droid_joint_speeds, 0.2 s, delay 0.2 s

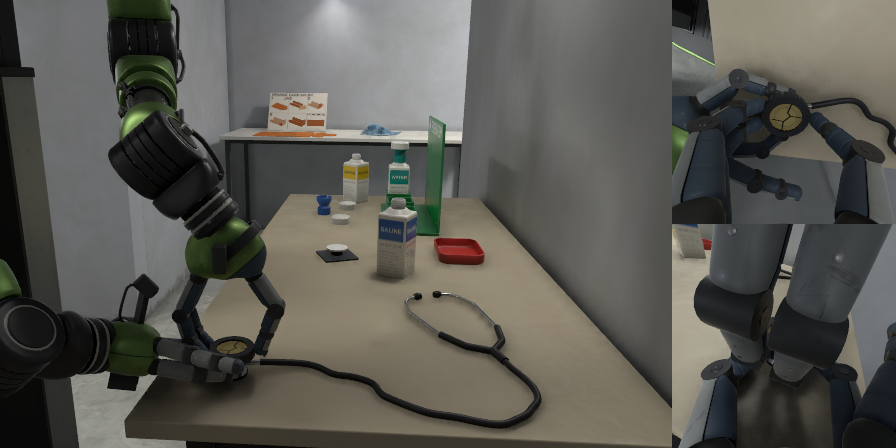R joints 1 -4 45 82 -68 -48, 419 -43 20, 77 59 -25, 64 -71 28, 60, tips 0 -19 146, 12 103 128, -12 12 143. L joints -47 6 70 -41 -67 -96, 418 -43 41, 0 0 -100, 92 40 0, 49, tips 0 37 146, 12 -29 147, -12 -31 147. Torso joints 811. Base. Camera 764 -541 344, -38 89 -25, 92 39 1

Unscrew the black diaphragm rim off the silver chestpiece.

[0.00, 0.00, 0.00, 0.00, 0.00, 0.00, 0.64, 0.000, 0.000, 0.000, 0.000, 0.000, 0.000, 0.000, 0.000, 0.000, 0.10, 0.47, -0.65, 0.52, -1.01, 1.63, 0.75, 0.000, -0.032, -0.012, 0.000, 0.024, -0.007, 0.000, 0.021, -0.006, 0.000, 0.000, 0.000, 0.00]
